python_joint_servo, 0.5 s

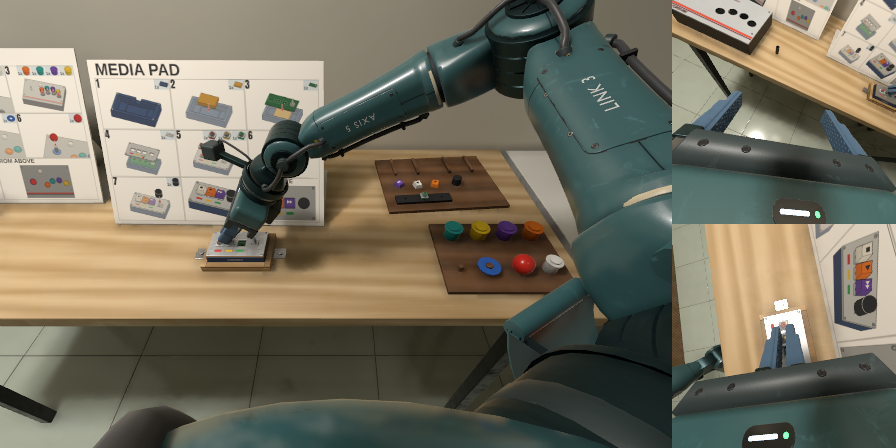R joints 105 33 -125 99 -79 26 -3, 524 -57 55, 29 52 -81, 87 -48 0, 7. L joints -5 56 36 132 -109 84 7, 415 377 208, 74 -19 -64, -25 -97 -1, 110. Torso joints 328. Base. Head -29 45. Camera 100 -39 458, 62 -34 -71, -48 -88 0
right.servo_j([1.834, 0.576, -2.188, 1.727, -1.371, 0.448, -0.050])
right.gripper.move(0.007)
left.servo_j([-0.080, 0.971, 0.632, 2.304, -1.901, 1.466, 0.124])
left.gripper.move(0.110)
torso.move(0.328)
base.move(0.000, 0.000, 0.000)
head.move(-0.504, 0.786)

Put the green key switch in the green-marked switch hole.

right.servo_j([1.893, 0.673, -2.138, 1.777, -1.299, 0.544, -0.133])
right.gripper.move(0.019)
left.servo_j([-0.080, 0.971, 0.631, 2.306, -1.902, 1.466, 0.126])
